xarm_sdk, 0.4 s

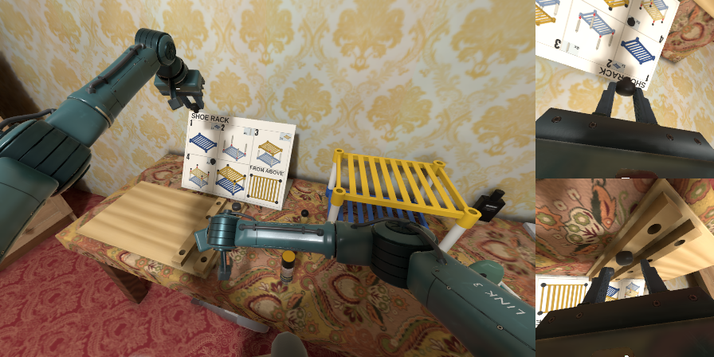R 495 180 65, 54 33 -77, -52 86 1, 52. L 754 279 347, 64 -1 -77, 1 100 0, 30. Base. Camera 116 7 562, 80 6 -60, 8 -100 0
right.set_servo_cartesian([495.1, 180.3, 65.1, 179.5, 39.7, -149.3])
right.set_gripper_position(401)
left.set_servo_cartesian([754.2, 278.6, 346.6, -180.0, 39.8, 179.6])
left.set_gripper_position(233)
base.move(0.0, 0.0, 0.0)

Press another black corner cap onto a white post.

right.set_servo_cartesian([507.5, 188.0, 43.8, 179.4, 39.9, -149.3])
left.set_servo_cartesian([753.9, 278.2, 346.8, -179.9, 39.8, 179.6])
left.set_gripper_position(0)
base.move(-0.1, -0.2, 0.0)
